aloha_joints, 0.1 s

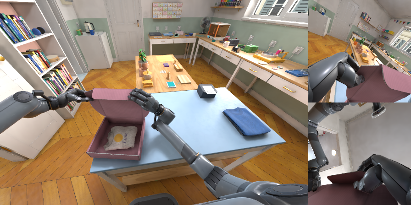R joints 14 13 -28 90 -21 57 24, 525 35 258, 52 82 21, -48 8 87, 19, tips 17 29 124, 25 64 124, 6 65 125, -14 65 121. L joints 17 78 -14 103 129 -36 22, 599 261 220, 2 -91 -41, -100 -2 0, 0, tips 17 -37 123, 24 -52 125, 6 -53 125, -13 -54 121. Torso joints 579. Base. Head -9 43. Camera 132 -12 580, 72 -11 -68, -15 -99 0
[0.292, 1.369, -0.253, 1.804, 2.260, -0.634, 0.382, 0.00, 0.017, -0.037, 0.123, 0.024, -0.052, 0.125, 0.006, -0.053, 0.125, -0.013, -0.054, 0.121, 0.238, 0.227, -0.491, 1.570, -0.375, 1.002, 0.423, 0.20, 0.017, 0.029, 0.124, 0.025, 0.064, 0.124, 0.006, 0.065, 0.125, -0.014, 0.065, 0.121, 0.579, 0.000, 0.000, 0.000, -0.150, 0.750]

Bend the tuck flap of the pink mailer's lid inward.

[0.294, 1.372, -0.255, 1.806, 2.258, -0.632, 0.389, 0.00, 0.019, -0.050, 0.119, 0.024, -0.047, 0.123, 0.006, -0.051, 0.125, -0.012, -0.048, 0.119, 0.219, 0.227, -0.493, 1.600, -0.369, 0.956, 0.456, 0.34, 0.017, 0.018, 0.124, 0.026, 0.070, 0.124, 0.006, 0.075, 0.125, -0.015, 0.075, 0.121, 0.579, 0.000, 0.000, 0.000, -0.152, 0.750]
